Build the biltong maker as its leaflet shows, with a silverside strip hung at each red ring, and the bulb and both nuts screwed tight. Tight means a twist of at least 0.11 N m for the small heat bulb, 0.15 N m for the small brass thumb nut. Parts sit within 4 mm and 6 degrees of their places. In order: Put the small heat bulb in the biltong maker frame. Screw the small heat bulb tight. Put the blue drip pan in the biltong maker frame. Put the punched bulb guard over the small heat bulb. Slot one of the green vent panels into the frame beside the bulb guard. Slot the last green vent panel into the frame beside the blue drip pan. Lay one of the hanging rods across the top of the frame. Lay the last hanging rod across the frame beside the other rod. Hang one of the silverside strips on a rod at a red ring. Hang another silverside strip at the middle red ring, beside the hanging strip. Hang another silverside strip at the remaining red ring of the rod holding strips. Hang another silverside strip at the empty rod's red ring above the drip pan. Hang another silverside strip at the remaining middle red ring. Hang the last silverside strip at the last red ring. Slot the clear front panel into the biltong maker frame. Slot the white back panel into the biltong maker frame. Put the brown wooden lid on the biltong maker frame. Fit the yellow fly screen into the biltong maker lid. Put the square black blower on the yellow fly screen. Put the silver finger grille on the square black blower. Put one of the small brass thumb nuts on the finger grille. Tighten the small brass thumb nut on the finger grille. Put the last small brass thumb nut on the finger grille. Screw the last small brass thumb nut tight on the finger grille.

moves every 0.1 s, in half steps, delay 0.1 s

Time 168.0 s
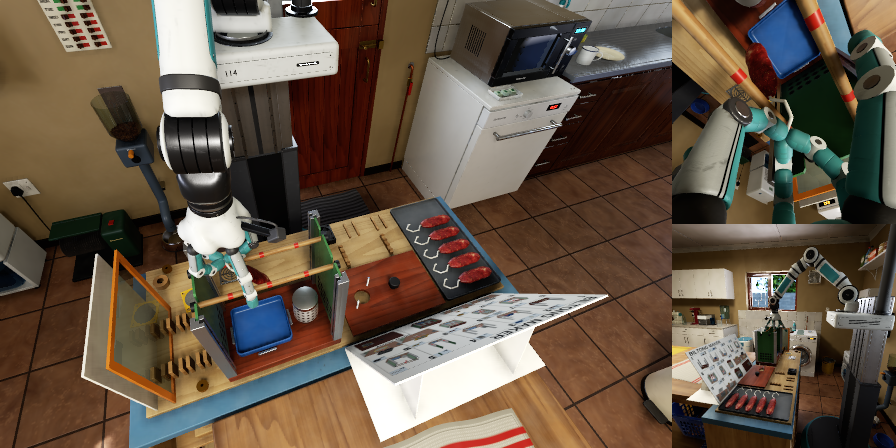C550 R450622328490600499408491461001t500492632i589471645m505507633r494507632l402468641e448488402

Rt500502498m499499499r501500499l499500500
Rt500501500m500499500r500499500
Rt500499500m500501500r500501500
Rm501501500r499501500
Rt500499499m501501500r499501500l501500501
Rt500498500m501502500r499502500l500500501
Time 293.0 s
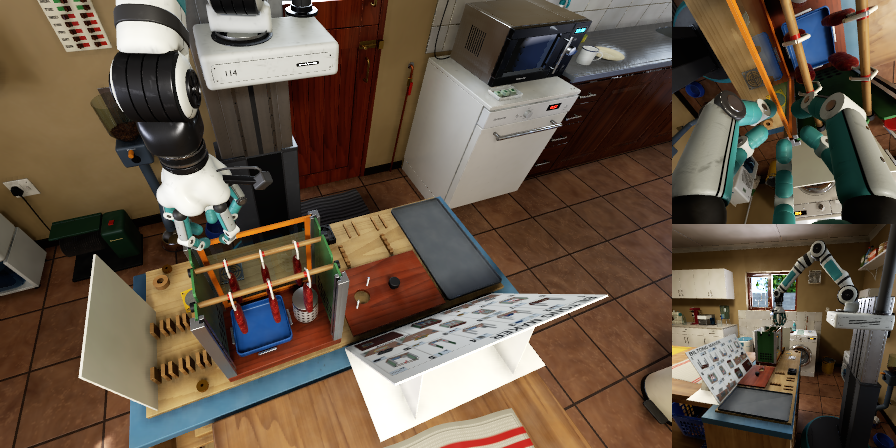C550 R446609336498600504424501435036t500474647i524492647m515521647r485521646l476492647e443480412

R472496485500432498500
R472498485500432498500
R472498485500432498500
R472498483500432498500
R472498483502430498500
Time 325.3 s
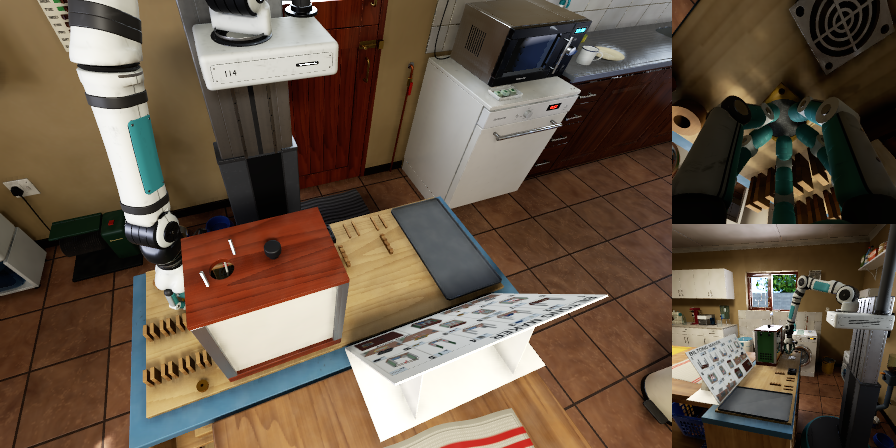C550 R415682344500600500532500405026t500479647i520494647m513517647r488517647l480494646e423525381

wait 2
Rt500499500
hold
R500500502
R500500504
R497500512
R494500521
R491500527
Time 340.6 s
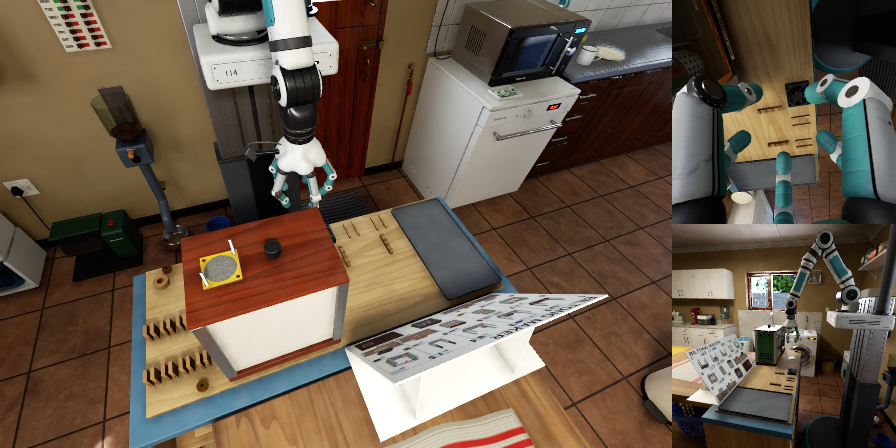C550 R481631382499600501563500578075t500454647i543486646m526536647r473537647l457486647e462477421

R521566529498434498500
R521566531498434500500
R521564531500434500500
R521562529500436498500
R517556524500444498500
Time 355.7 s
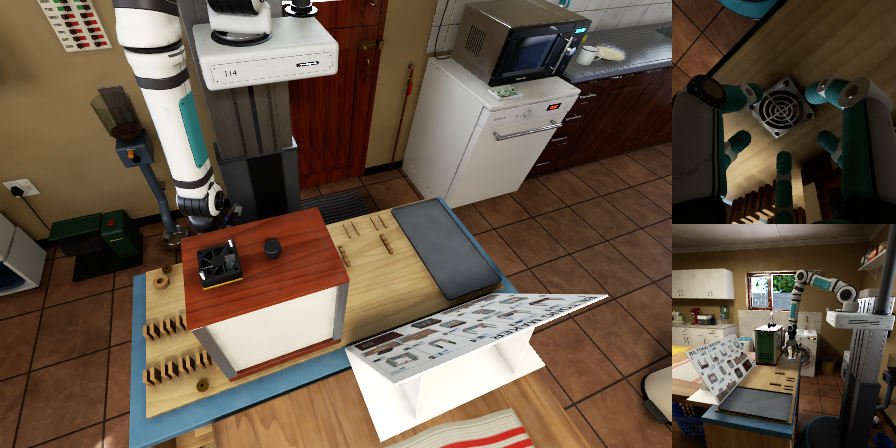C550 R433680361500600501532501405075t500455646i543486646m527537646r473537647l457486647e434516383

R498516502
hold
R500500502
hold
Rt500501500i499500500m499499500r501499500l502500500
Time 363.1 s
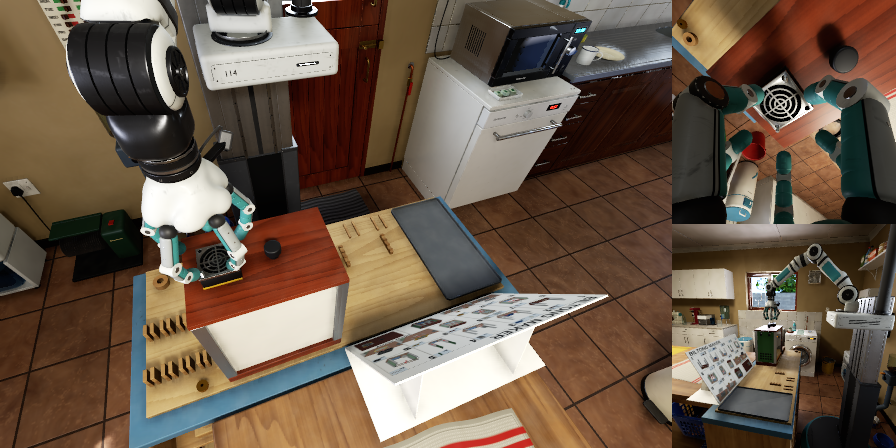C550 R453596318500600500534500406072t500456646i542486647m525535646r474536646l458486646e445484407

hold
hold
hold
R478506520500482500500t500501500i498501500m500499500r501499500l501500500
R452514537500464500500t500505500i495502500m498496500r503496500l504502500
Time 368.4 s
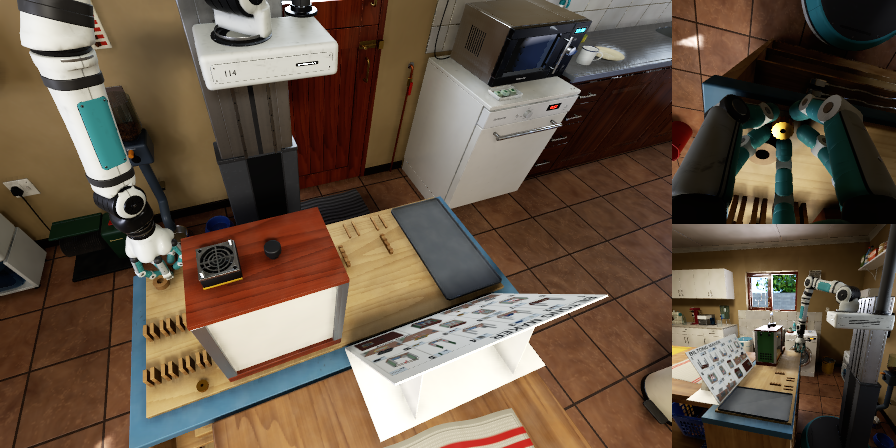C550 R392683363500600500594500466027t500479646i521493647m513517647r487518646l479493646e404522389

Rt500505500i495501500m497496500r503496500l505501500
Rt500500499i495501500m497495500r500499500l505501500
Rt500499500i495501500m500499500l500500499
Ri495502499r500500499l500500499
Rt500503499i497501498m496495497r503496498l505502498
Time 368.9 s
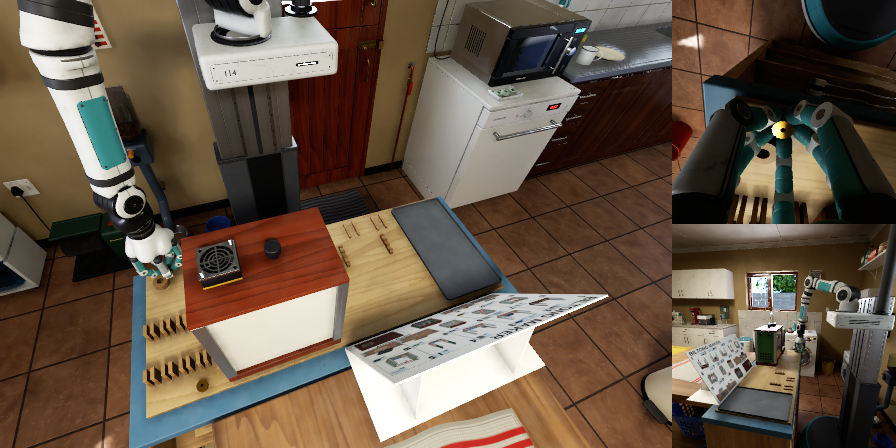C550 R392683363500600500594499465021t500481647i515495647m511514648r489516647l482494647e404522389

Rt500507497i493503495m493491495r506492496l511503496
R500496502t500506497i494502496m494492495r505493496l509503496
R502482502m495493496
R502462500500496502500
R511436489500484502500t500504498l509503496
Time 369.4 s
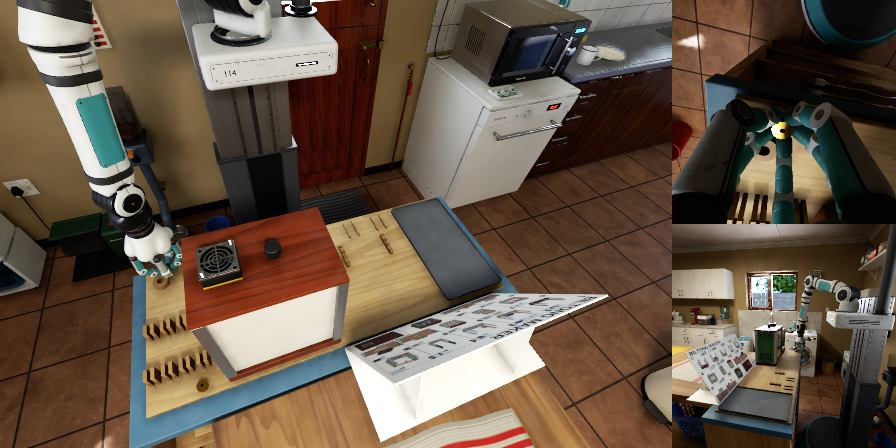C550 R392681363500600500594500466018t500483646i514495646m510513647r490515647l483494647e404521389

R521416474500468500500
R528406463500456500500
R533402459500450500500t500505497i493504496m494492495r505493496l510503495
R533400457500448500500t500506497m493492495r505492496l511503494
R533400455500448498500i492504495m493491494r506491495l512504494
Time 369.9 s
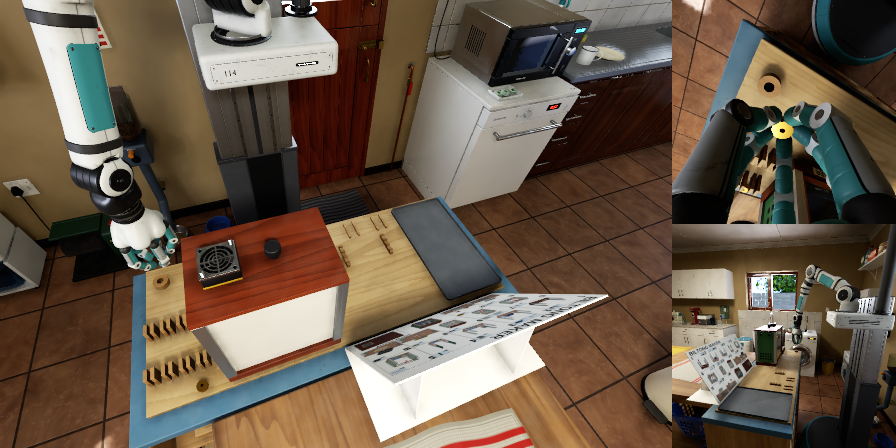C550 R398658355499600499600501500018t500483646i514495646m510513647r490515647l483494647e412504394

R533400455500448498500
R533400455500448500500
R533400457500448500500
R533402457500448500500
R537404456500448500500
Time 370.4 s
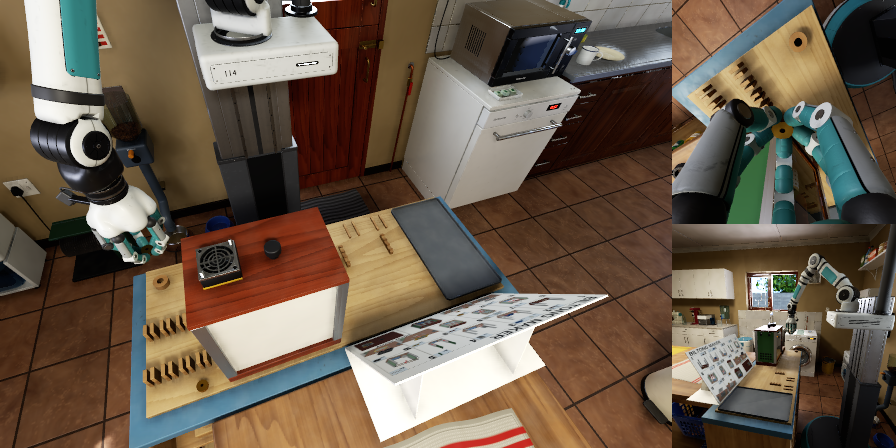C550 R407631342500600499588501547018t500483646i514495646m510512647r490514647l483494647e423490403

R544406453502448500500
R554412452502446500500
R562420451500446498500
R572430452500446498500
R578438452500446500500i493503496r505491495l512504493
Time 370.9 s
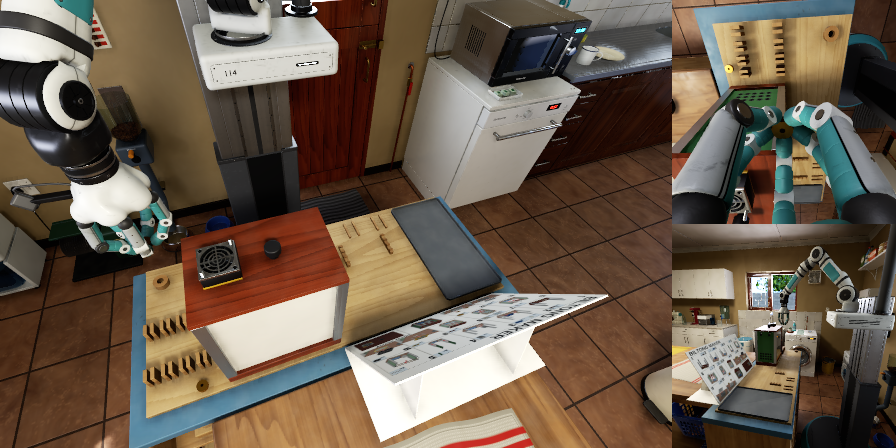C550 R421608329500600500555500583018t500483646i514495646m510512647r490514647l483494647e431483409

R584444451500448500500
R584450453500452498500
R579466459500466498500
R569482463500482500500
R551494474
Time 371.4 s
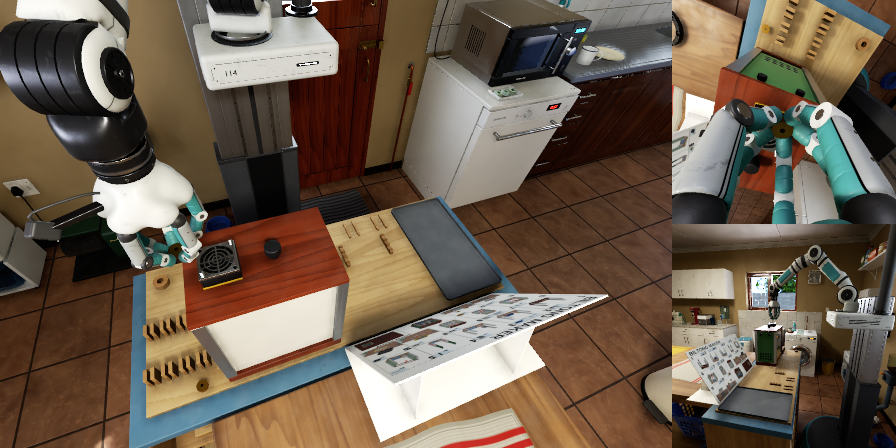C550 R443597316500600500518500598018t500483646i514495646m510512647r490514647l483494647e440484406

R536498482
R517498492498500498500
R504498500
hold
hold
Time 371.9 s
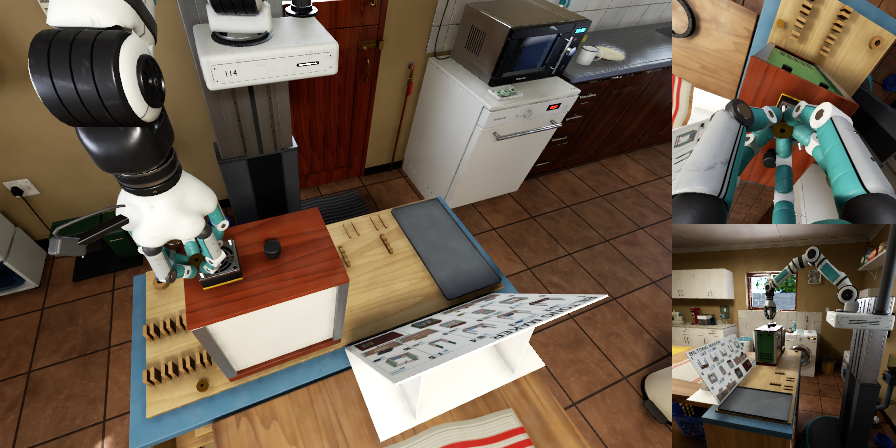C550 R450596313500600500516500599018t500483646i514495646m510512647r490514647l483494647e444487404

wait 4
R496498504i494504497
hold
R498498502
hold
hold
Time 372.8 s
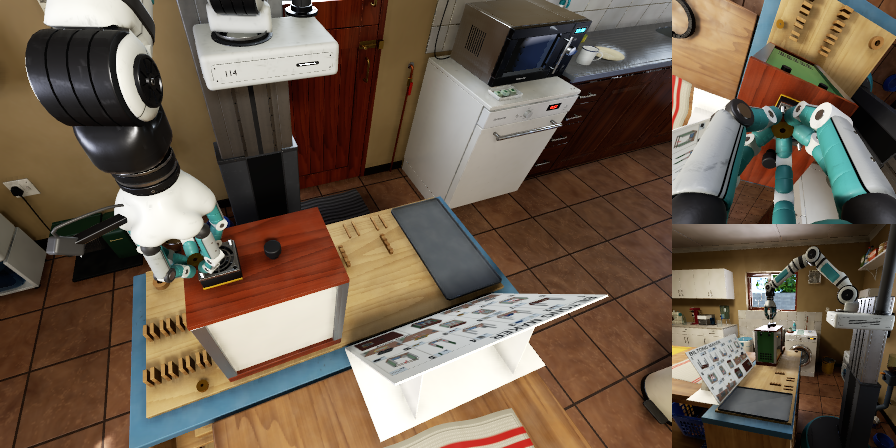C550 R449596313500600500517500599018t500483646i514495646m510512647r490514647l483494647e444486404

R498500502
R498504502
R498508502
R498510500
R498510500
R498510500502502500500
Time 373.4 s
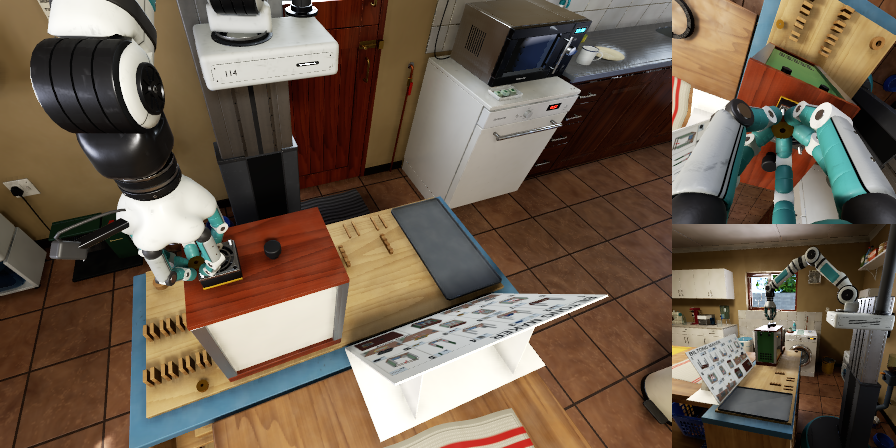C550 R449598313500600500517500599018t500483646i514495646m510512647r490514647l483494647e444487403

R498510502
R498510502500500500500
R498508502
R498508504
R500498502
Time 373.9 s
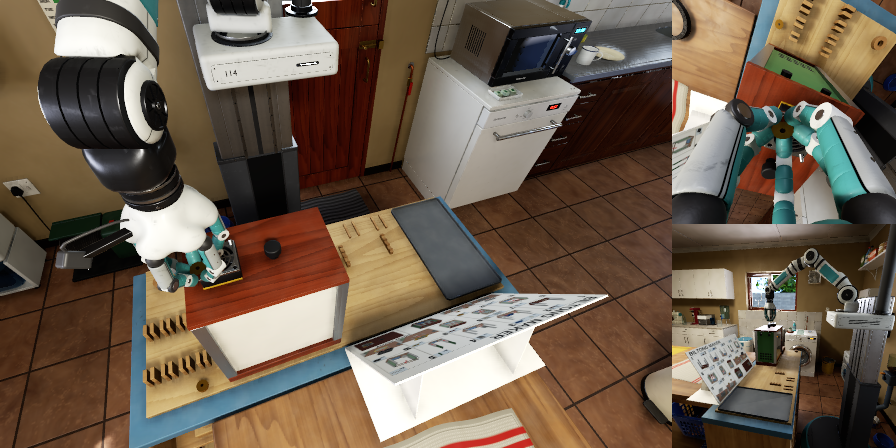C550 R449601312500600501517499599018t500483646i514495646m510512647r490514646l483494647e444489401

hold
hold
R498498504
hold
hold
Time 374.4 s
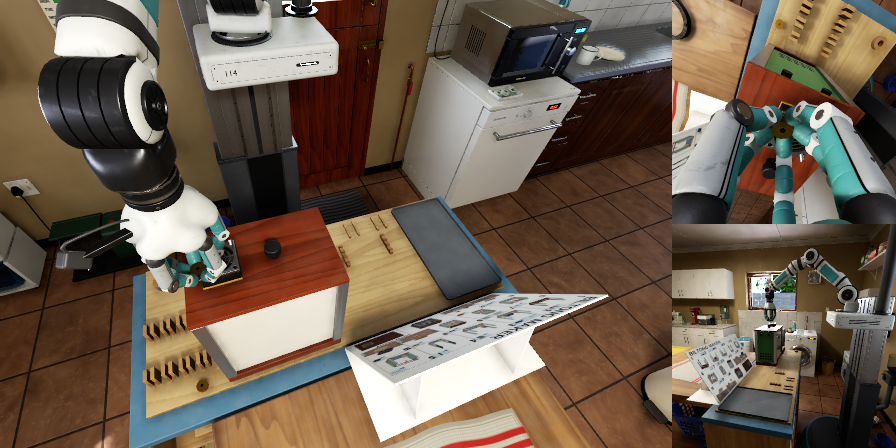C550 R449601312500600501517499599018t500483646i514495646m510512647r490514646l483494647e444489401

hold
R500504502t501506497i493503496l513504493
R500508502
R498512504
R498498502
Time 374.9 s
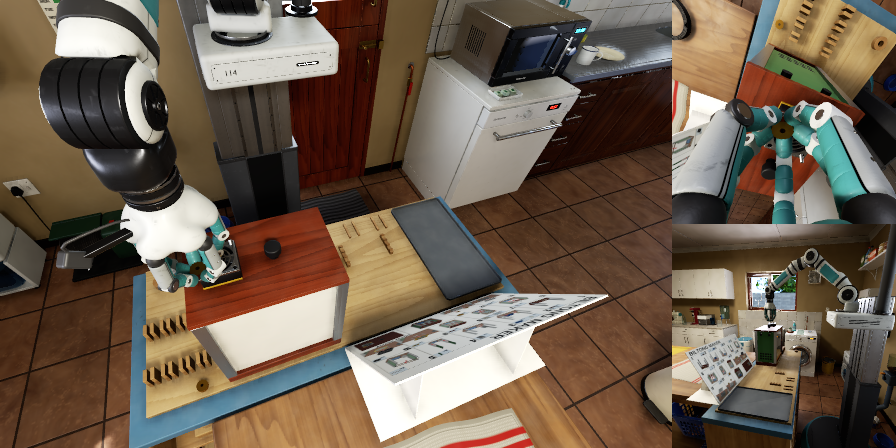C550 R449601312500600500517500599017t500483646i514495646m510512647r490514646l484494646e444489401

hold
hold
hold
hold
hold
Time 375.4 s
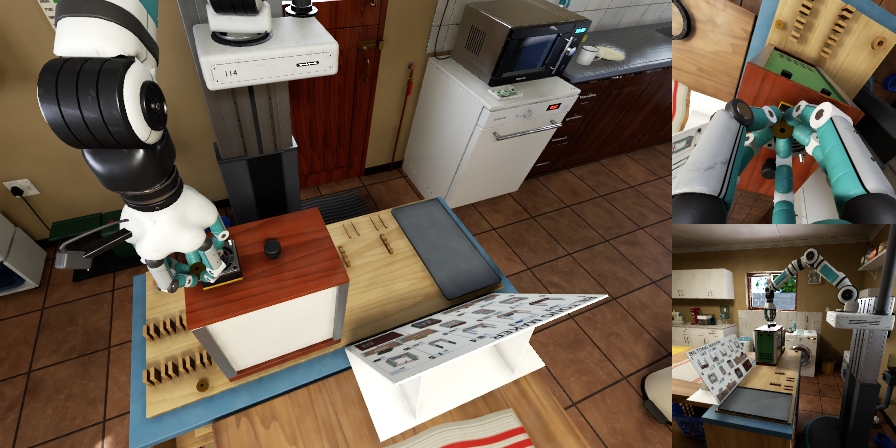C550 R449601312500600501517499599018t500483646i514495646m510512647r490514646l484494647e444489401

hold
R500500504
hold
R498496502
hold
R498496504
R500494504
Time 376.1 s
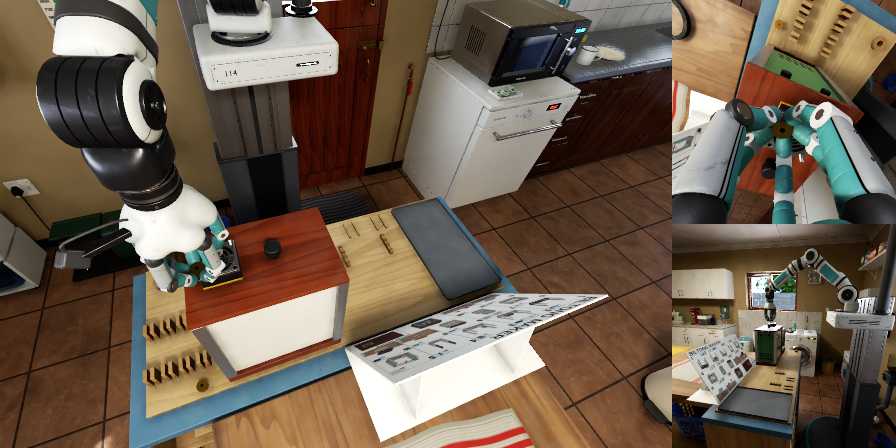C550 R449601312500600501517499599018t500483646i514495646m510512647r490514646l484494647e444489401

R502494502
R502498502
R500502502
hold
R498500502
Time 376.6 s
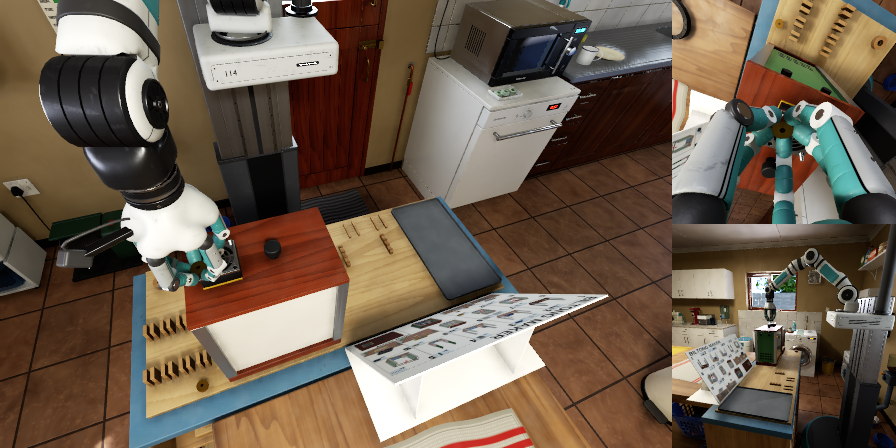C550 R449601312500600501517499599018t500483646i514495646m510512647r490514646l484494647e444489401

R498500502
hold
R500502502t501507497i493503497m493492495
hold
R498502502
hold
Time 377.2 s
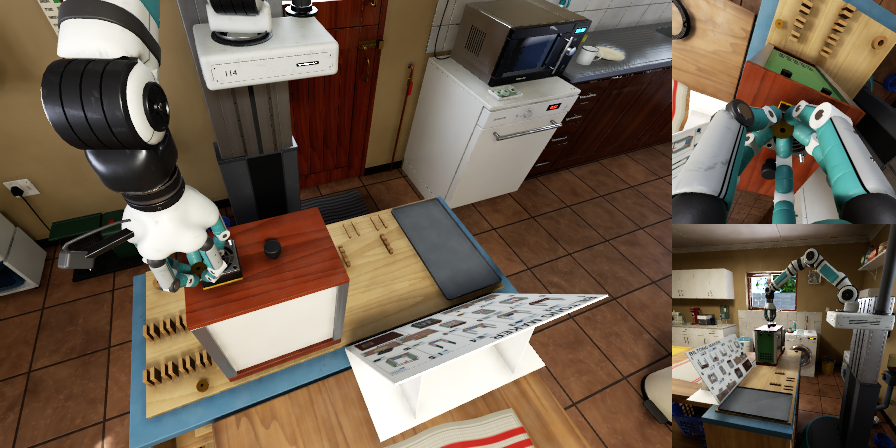C550 R449601312500600501517499599018t500483647i514495647m510512647r490514646l484494647e444489401

R498500502
R498500502
R498502502
hold
R498500504
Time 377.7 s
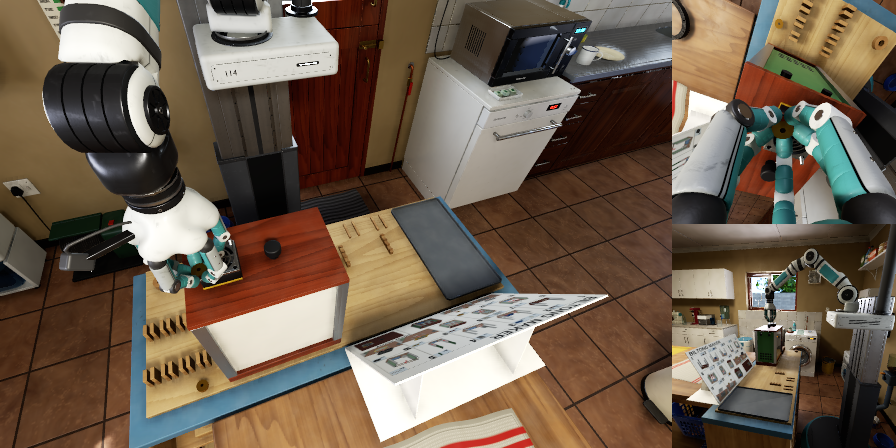C550 R449602312500600501517499599018t500483647i514495647m510513647r490514646l484494647e444489401

R498500504
R498502502
hold
R500500502
R500500502
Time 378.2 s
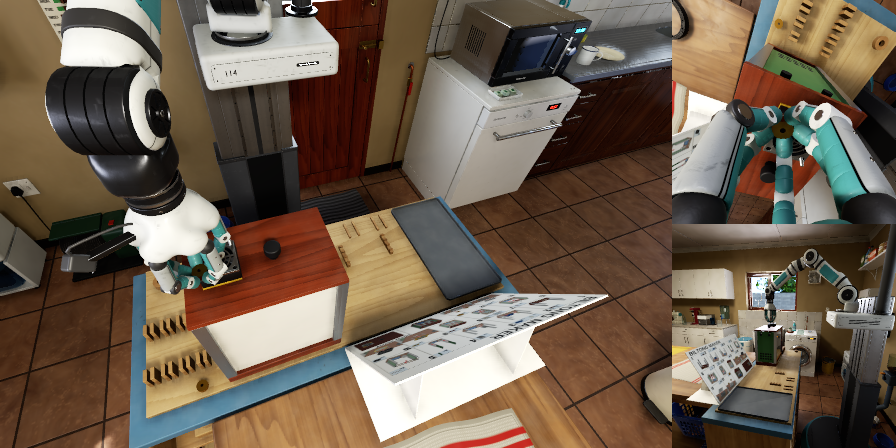C550 R449603312500600501517499599018t500483647i514495647m510513647r490514647l484494647e444489401

R500502502
hold
R498504502
R498502502
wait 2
R500500502500500502500
hold
R498498502500500498500
hold
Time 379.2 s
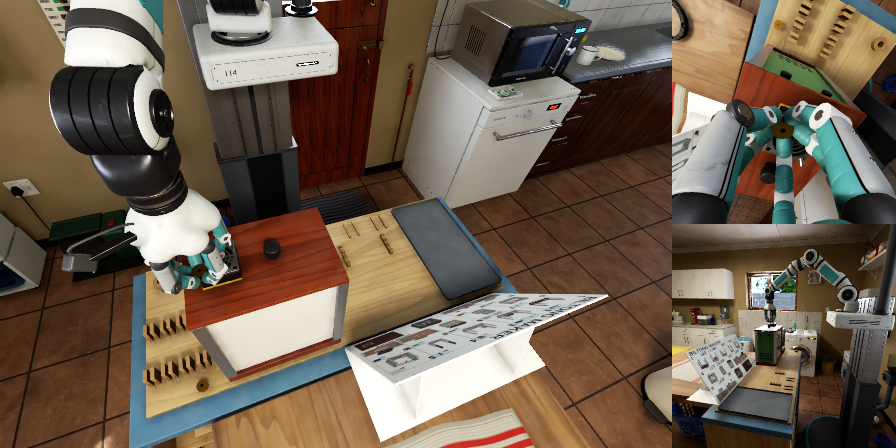C550 R449603312499600500517500599018t500483647i514495647m510513647r490514647l484494646e444489401

hold
hold
hold
R498498502500544500500t501506497i493503496m494490494r504491495l512504493
R498498502500586500500
R500498502500604502500
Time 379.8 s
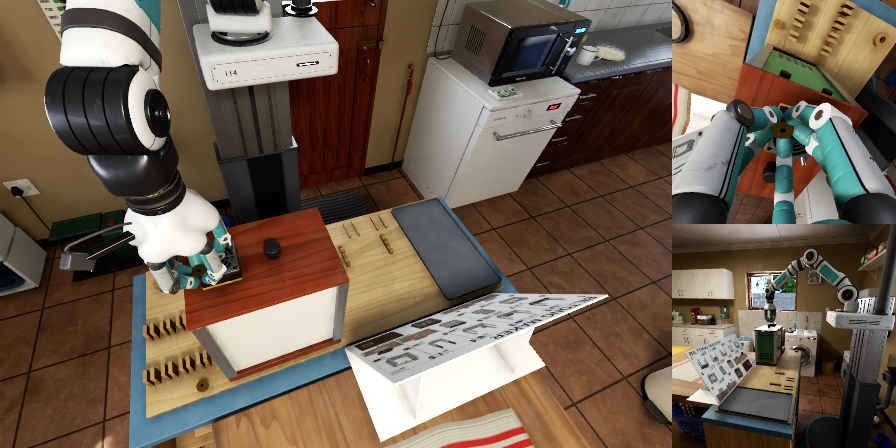C550 R449603312500600501529499596018t500483647i514495647m510512647r490514647l483495647e444489401

R500498502500604502500
R500498502500606500500
R498498502500606500500t501506497i493505496m492492494r503490495l513503494
R498498502500606500500
R498498502500604500500
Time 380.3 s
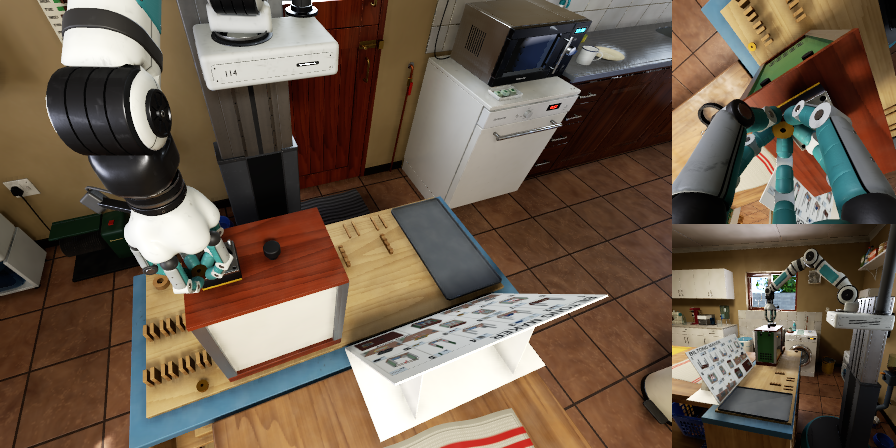C550 R449603313500600501595500531018t500483647i514494647m511512647r491514646l483495646e444489401

R498498502500604500500
R498498502500606502500
R498498502500606502500
R498498502500606500500
R498498502500606500500
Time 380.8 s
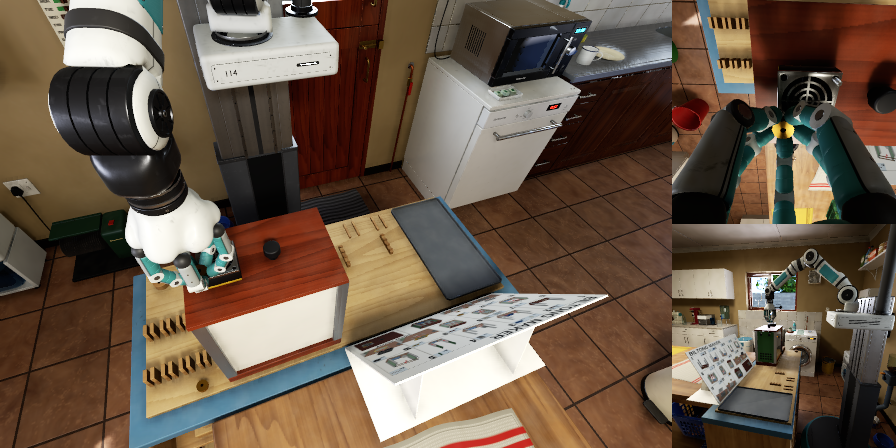C550 R449603312500600501579501439018t500483647i514495647m511512647r490514646l484495647e444489401

R496498502500606500500
R496498502500604500500
R496498504500604502500
R498498504500606502500
R498498504500606500500
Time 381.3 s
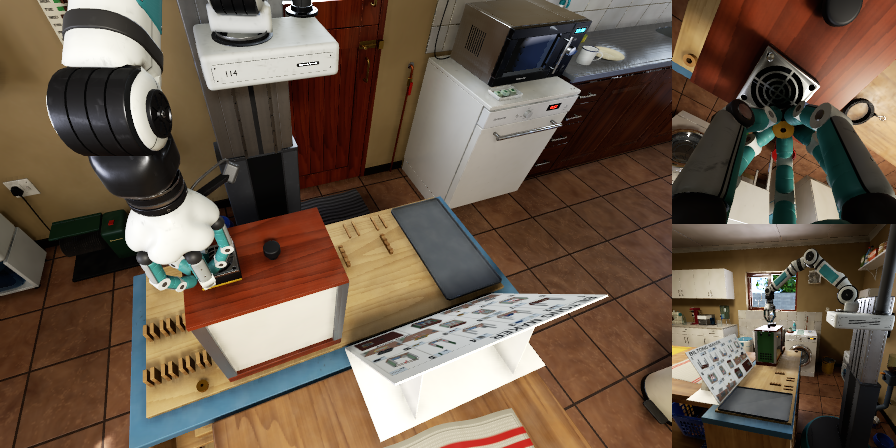C550 R449603312500600501495501400018t500483647i515495647m511512647r490514646l484495647e444489401

R498498502500606500500
R498498502500606500500
R498498502500604500500
R498498504500604500500
R500498504500606502500
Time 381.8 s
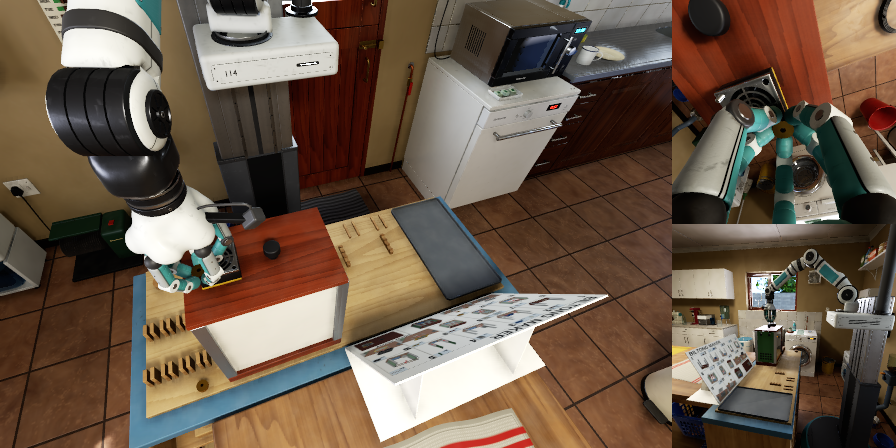C550 R449603312500600501415501448018t500483647i515495647m511512647r490514646l484494647e444490401

R500498504500606502500
R500498502500606500500
R500498502500606500500
R500498502500604502500
R500498502500604502500
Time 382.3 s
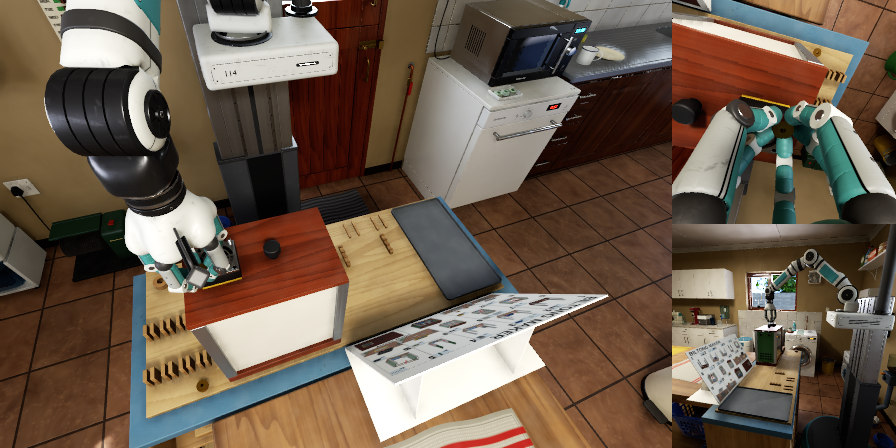C550 R449603312500600501409500542018t500483647i514495647m511512647r490514646l484494647e444490401

R502498502498606500500
R500498502498598500500
R500498502500562500500
R500498502500524500500
hold
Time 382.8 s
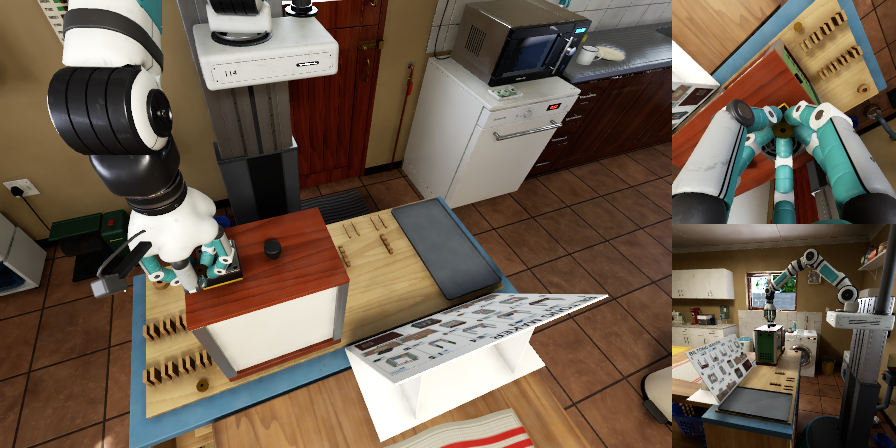C550 R449603312500600500470500595018t500483647i514495647m511512647r490514646l484494647e444489401

hold
Rt501505498i495504497m494494496r502493497l510502495
Rt500502499i498501499m498498499r501498499l503501498
Rt500499500i501500500m501500500r500501500l499500500
hold
Rt500499500i501500500m500500499r499500500
Rt500499500m500501500r499500500l499500500
Rt500497500i503499500m501503500r498502500l497499500
Rt500495499i507498499m503506499r496504499l495498499
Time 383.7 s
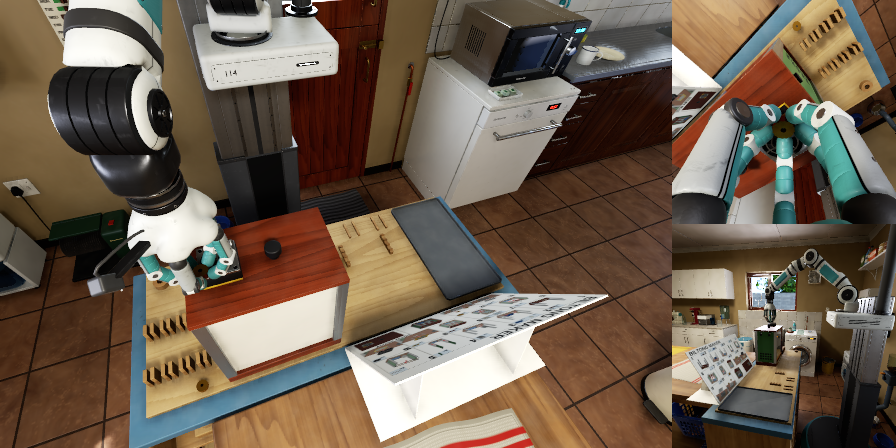C550 R449603312500600500472500596022t500481647i516494647m512514648r489516647l482494647e444489401

Rt500497500i505498500m502505499r497503500l496499500
Rm501503500r499501500l498499500
R498498504500492500500i501500500
R498498504500456500500
R498498502500418500500m500499500
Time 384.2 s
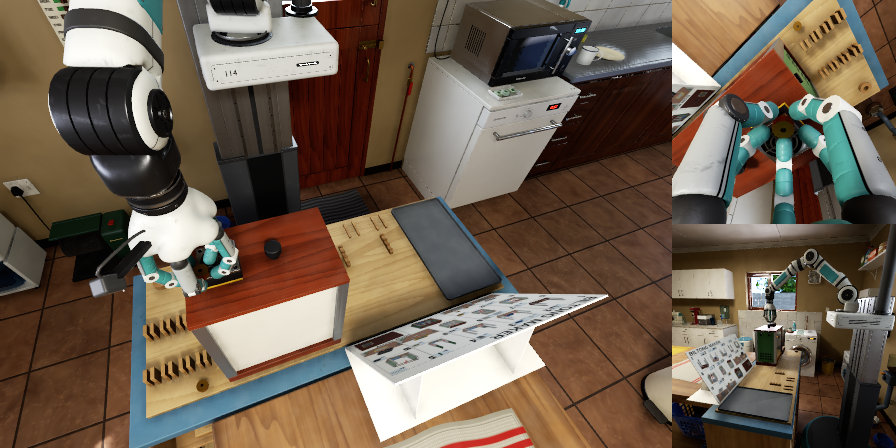C550 R449603312500600500466500594030t500477647i521493647m514519647r487519647l478493647e444489401

R500498502500398500500
R500498502500394500500
R500498502500394500500
R498498502500394498500
R498498502500394498500
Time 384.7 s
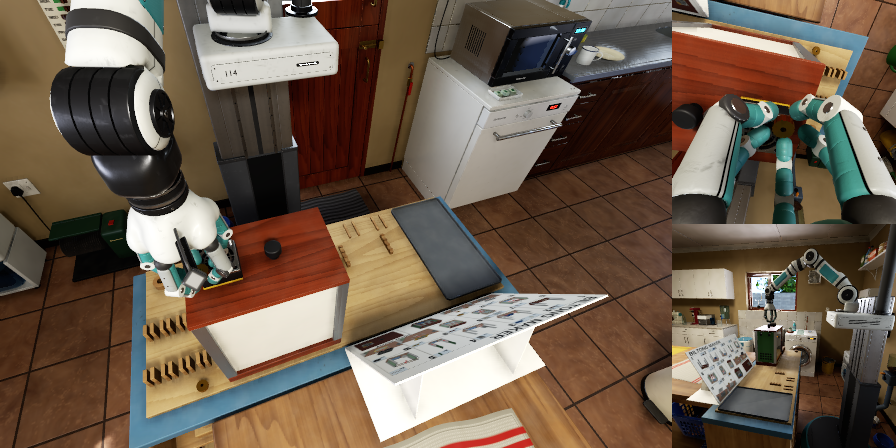C550 R449603312500600500404500529030t500477647i522493647m514518647r487519647l478493647e444489401

R498498502500394500500
R500498502500394500500
R500498504500394500500
R498498504500394498500
R498498502500394498500
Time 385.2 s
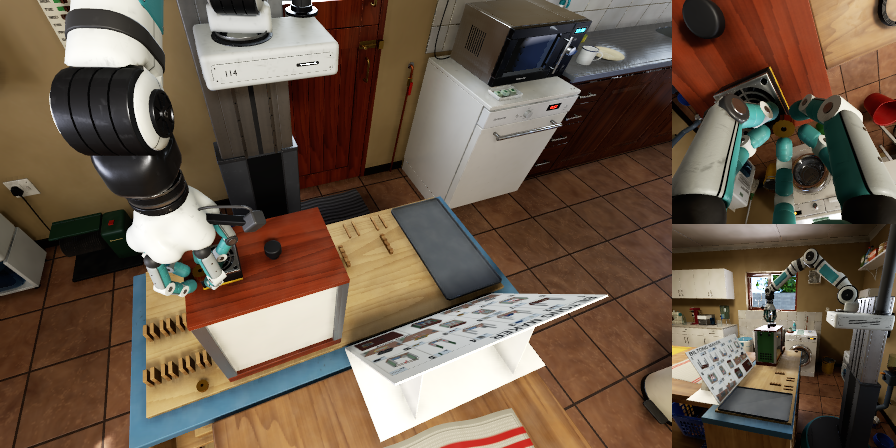C550 R449603313500600500423500437030t500477647i522493647m514518647r487519647l478493647e444489401

R498498502500394500500
R500498502500394500500
R500498502500394500500
R500498502500394500500
R498498502500394500500
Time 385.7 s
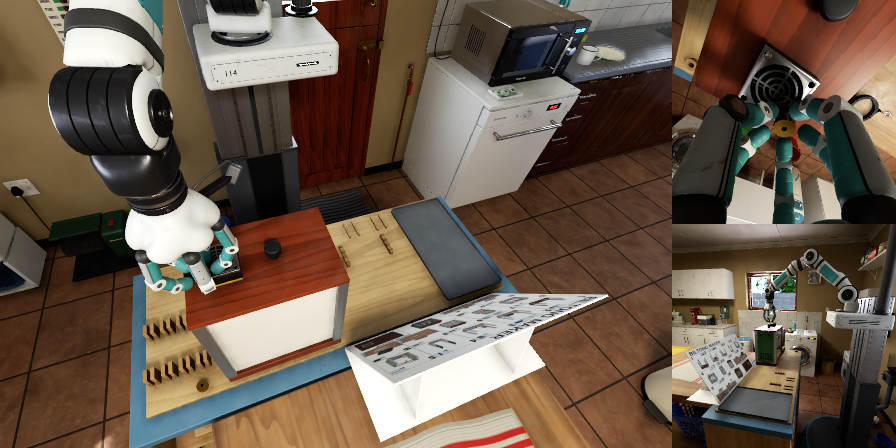C550 R449603312500600500510500400030t500477647i522493647m514518647r487519647l478493647e444489401

R498498502500394498500
R498498504500394498500
R500498504500394500500
R500498502500394500500
R500500502500394500500
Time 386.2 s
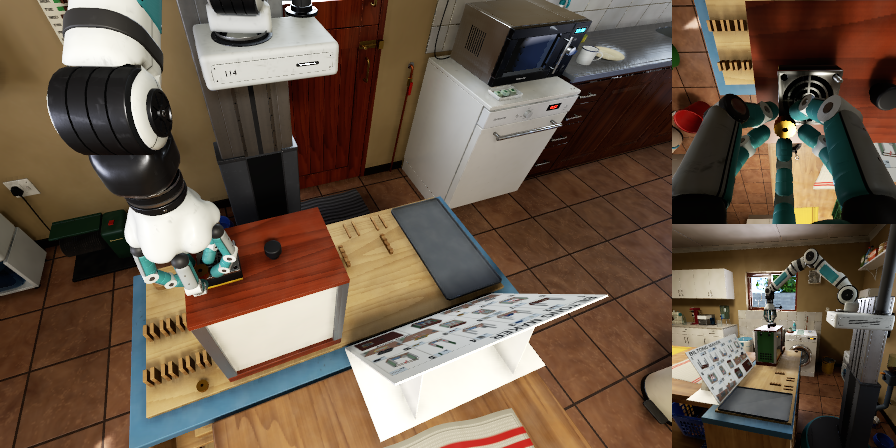C550 R449603313500600501588500452030t500477647i522493647m514518647r487519647l478493647e444489401

R498500502500394500500
R498498502500394500500
R500496502500394498500
R500498502500394498500
R498498504498396500500
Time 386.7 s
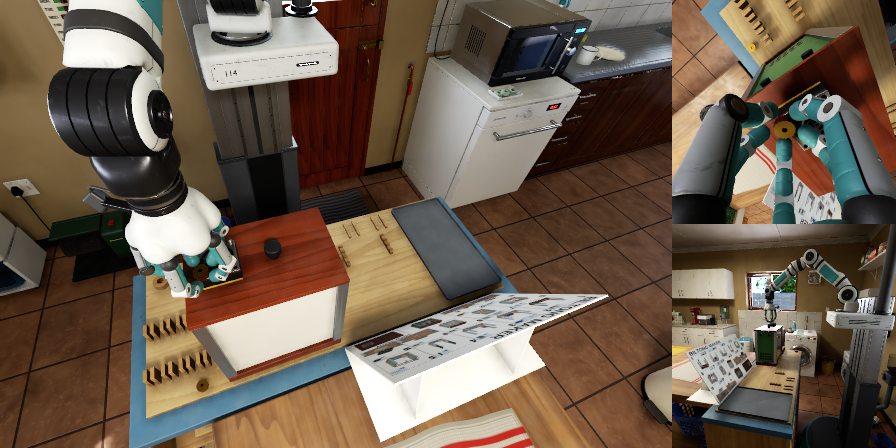C550 R449603312500600501589499546030t500477647i522493647m514518647r487519647l478493647e444490401

R498498504498402500500
R500498502500438500500
R500498502500476500500
hold
hold
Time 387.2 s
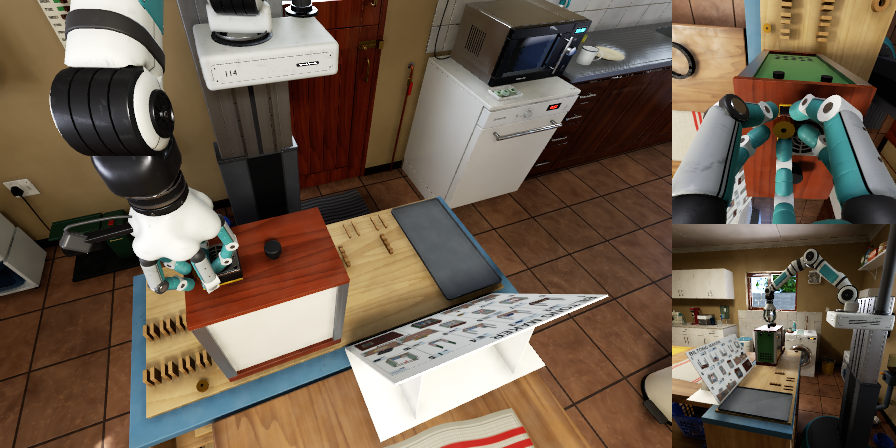C550 R449603312500600500549500587030t500477647i522493647m514518647r487519647l478493647e444489401

Rt500502500i499501500m498498500r501498500l502501500
Rt500506500i495502500m496496500r503496500l505502500
Rm496495500r503496500l505502500
Rt500506500i495501500m496495500r503496500l506502500
Rt500502500i495501500m496495500r503495500l506502500
Rt500500499i495501500m499499499r500499499l504501499
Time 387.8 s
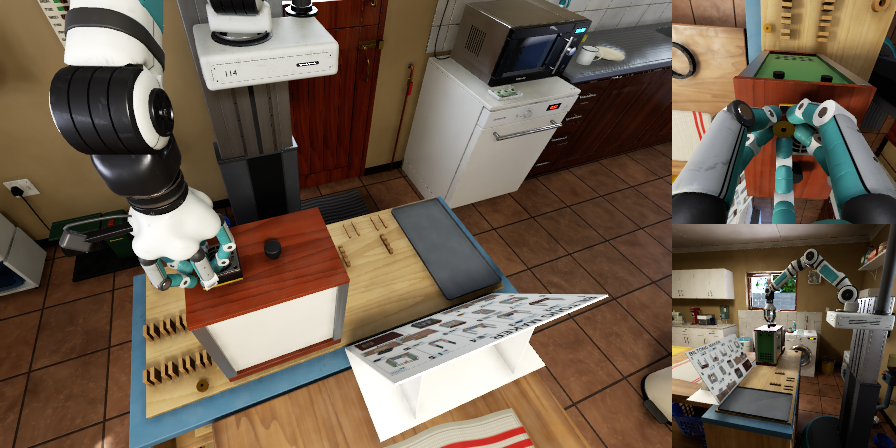C550 R449603312500600500549500587020t500483648i516495647m510514648r489515648l483495648e444489401

R498500502t500504498i498501499m497496498r502497498
Rt500508497i494502496m495492495r505493496l508503495
R498500502500508500500t500510496i491503494m492489493r507490494l511504493
R498500502500544500500
R498498502500582500500
R498498502500602500500r505490495l511502495
